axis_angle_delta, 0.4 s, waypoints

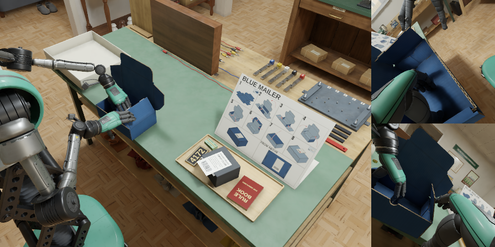R 382 -79 918, 49 3 -87, 87 3 49, 96, tips 15 -12 123, 22 109 123, 4 107 125, -13 107 122, -28 104 102. L 459 81 837, 1 0 -100, -7 100 0, 53, tips 14 -12 124, 21 -79 125, 4 -82 125, -13 -85 121, -28 -87 109. Base. Camera -26 -940 1847, 47 53 -71, 74 -67 0

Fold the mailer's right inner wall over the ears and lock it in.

right position: 6.0 2.3 -1.8; rotation: -0.16 0.04 0.99 3.8; thumb: 0.0 0.0 0.0; index: 0.2 -0.1 0.0; middle: 0.0 0.0 0.0; ring: 0.0 0.0 0.0; little: 0.0 0.0 0.0
left position: -0.2 0.0 -0.9; rotation: -0.58 0.79 -0.18 0.4; gripper: 5.6; thumb: 0.1 0.0 0.0; index: 0.0 -0.4 0.0; middle: 0.0 -0.2 0.0; little: 0.0 -0.1 0.0
base: 0.0 0.0 0.0
